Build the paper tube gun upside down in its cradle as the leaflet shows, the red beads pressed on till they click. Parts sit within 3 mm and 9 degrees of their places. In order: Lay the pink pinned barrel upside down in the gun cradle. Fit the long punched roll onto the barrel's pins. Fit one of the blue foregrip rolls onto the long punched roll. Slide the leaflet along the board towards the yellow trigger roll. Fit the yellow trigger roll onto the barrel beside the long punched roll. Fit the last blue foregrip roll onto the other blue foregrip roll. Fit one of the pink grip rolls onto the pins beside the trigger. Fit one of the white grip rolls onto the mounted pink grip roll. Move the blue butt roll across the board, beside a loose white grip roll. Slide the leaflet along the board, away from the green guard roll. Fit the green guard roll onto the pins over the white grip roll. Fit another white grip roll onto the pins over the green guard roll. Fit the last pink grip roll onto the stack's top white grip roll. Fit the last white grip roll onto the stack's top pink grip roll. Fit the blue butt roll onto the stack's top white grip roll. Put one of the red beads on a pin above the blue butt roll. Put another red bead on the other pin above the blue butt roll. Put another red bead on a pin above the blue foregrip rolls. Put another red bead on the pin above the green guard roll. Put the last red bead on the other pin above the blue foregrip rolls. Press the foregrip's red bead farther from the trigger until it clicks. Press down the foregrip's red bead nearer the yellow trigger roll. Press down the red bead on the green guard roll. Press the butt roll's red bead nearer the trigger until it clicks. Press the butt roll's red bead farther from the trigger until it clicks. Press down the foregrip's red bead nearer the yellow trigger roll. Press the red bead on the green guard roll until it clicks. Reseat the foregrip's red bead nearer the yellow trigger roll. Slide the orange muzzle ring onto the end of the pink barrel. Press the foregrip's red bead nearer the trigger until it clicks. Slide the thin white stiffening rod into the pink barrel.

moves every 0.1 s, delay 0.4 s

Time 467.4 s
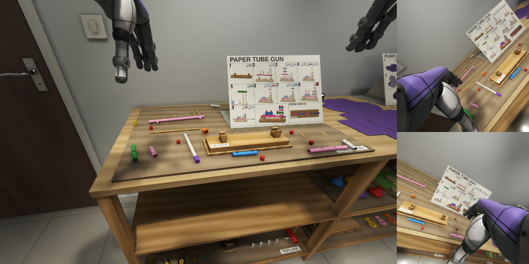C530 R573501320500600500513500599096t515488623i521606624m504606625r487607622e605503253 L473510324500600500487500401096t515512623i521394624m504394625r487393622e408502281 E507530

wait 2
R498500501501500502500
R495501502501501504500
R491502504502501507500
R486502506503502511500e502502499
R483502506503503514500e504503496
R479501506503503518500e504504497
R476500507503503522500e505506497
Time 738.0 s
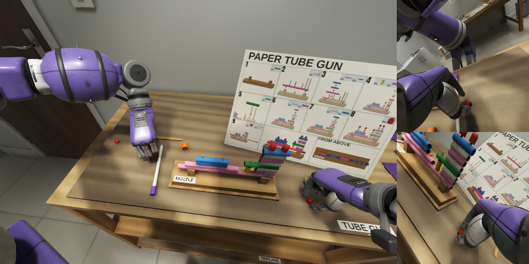C546 R572601288500600500477500597004t515533625i516562626m506543574r490540566e616543201 L459597322500600500477500597013t515473624i515433625m506457574r490460566e402530304 E528546

L500505500
Rt501507498i501494498m500500497r500500497 L500506500
Rt501505499i501495499m500500497r500500497 L500505500
Rm500500497r500501498 L500503500
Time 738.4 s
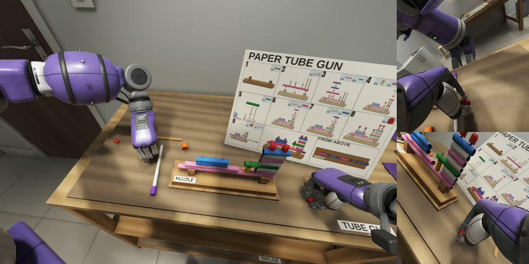C546 R572601288500600500477500597001t515535625i516559626m506543574r490540566e616543201 L459599322500600500477500597013t515473624i515433625m506457574r490460566e402531305 E528546

Rm500500497
hold
hold
R500487500 Lt500495500i500504500
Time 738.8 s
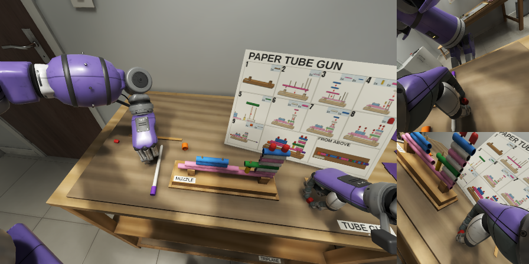C546 R572601288500600500477500597001t515535625i516559626m506544570r490540561e616543200 L459601322500600500477500597013t515473624i515433625m506457574r490460566e402532305 E528546

R499473500
R497459501 Lt500495500i500504500
R493453502500501500500 Lt500496500i500504500
R485448504500502500500e502480514 Lt500496500i501504500
R477447507500504500500 Lt500496500i501504500
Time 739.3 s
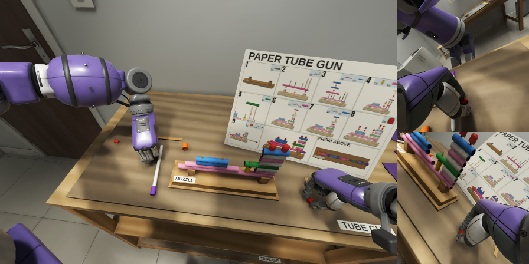C546 R572600288500600500477500597001t515535625i516559626m506544568r490541561e616542200 L459601322500600500477500597012t515472624i515434625m506457574r490460566e402532305 E528546

R469448509500505500500 Lt500495500i501504500
R465453510499506500500 Lt500497499i500503499
R462453511500506500500t500507498 Lt501493497i501507497m500500497r500500497
R461455511500506500500i501493498r500501499
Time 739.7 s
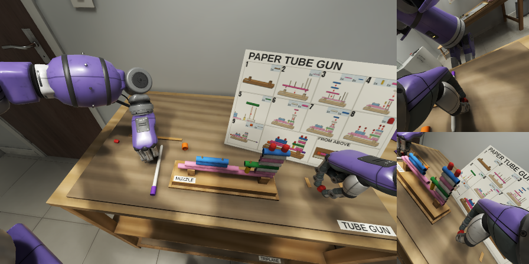C546 R569581289500600500479500598001t515535625i516559626m506544568r490541561e617536203 L459601322500600500477500597003t515466624i516439625m506457574r490460566e402532305 E528546

R455466512500507500500t501508498m500500499r500501498e479470554 Lt501492498i501508498m500500497r500500497
R450479514500509500500t501509497i501492497m500501498 Li501507498m500500497r500500497
R447499515500509500500m500500497r500501498 Lm500500497
R448516514500508500500i501492497m500501497r500501498 Lm500500497r500500497
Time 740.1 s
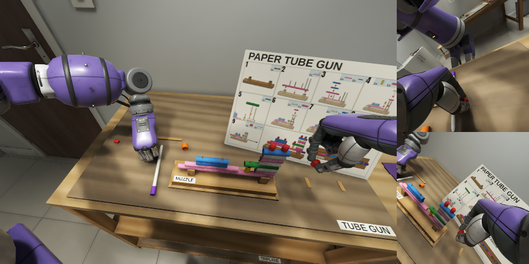C546 R555561292500600500487500599001t515535625i516559626m506544568r490541561e615528220 L459601322500600500477500597001t515465624i516441625m506457574r490460565e402532305 E528546

R452527513500508500500
R458529511500507500500 Lm500500497r500499497
R466529509500506500500
R475528507501505500500t501506498i501494498e477511522 Lm500500497
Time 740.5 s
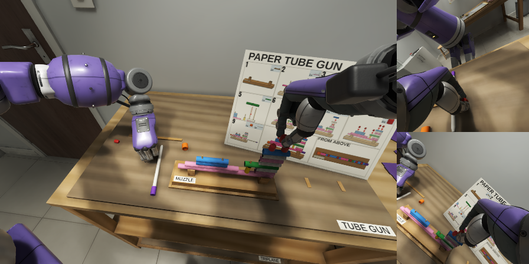C546 R536552298500600500498500600000t515536624i516559626m506544566r490542559e604518242 L459602322500600500477500597001t515464624i516441625m506456569r490459561e403532305 E528546

R486525504t501504499i500495499m500499502r500499501e486510512 Lm500499498r500499499
R494521501500502500500t501505499m500499503r500499502e494511506
R498513500r500499502e499507502
Rm500500502
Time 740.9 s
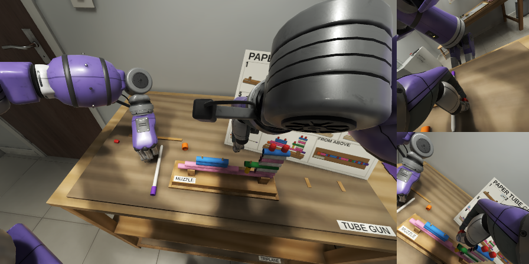C546 R518563302501600499508501600001t515536624i516559625m506545564r490543557e589521260 L459602322500600500477500597001t515464624i516441625m507456566r490459558e403532305 E528546

R500500500
hold
hold
R500501500501500502500 L500499500
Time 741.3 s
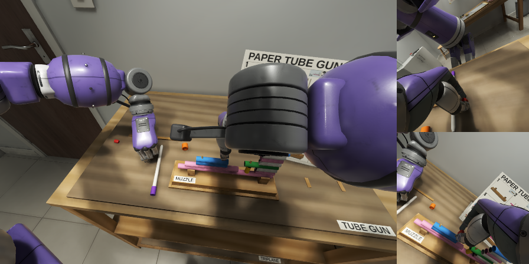C546 R514572303501600499512500599001t515536625i516559626m506544567r490542559e585525264 L459602322500600500477500597001t515464624i516441625m507455564r490458557e402532305 E528546

R499502500501500503500 L500498500
R499503500 L501497500
R500503500500500501500 L500497500t502492497
R500504500 L500496500
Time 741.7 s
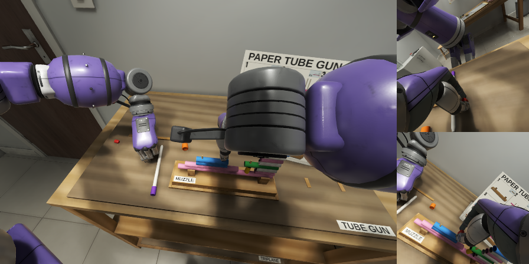C546 R514572304500600500512500599001t515536625i516559626m506544568r490542559e585525264 L459602322500600500477500597001t515464624i516441625m507455564r490458557e403532305 E528546

R500504500 L500494500
R500503500 L500493500
R500502500 L500494500
R500502500 L500494500
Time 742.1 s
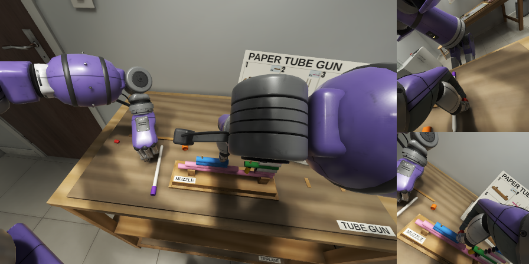C546 R514573304498600500512500599001t515536625i516559626m506544568r490542559e586526263 L459601322500600500477500597001t515464624i516441625m507455564r490458557e402531305 E528546

R500503500 L500494500
L500494500
R500502500 L500495500
R500503500 L500497500
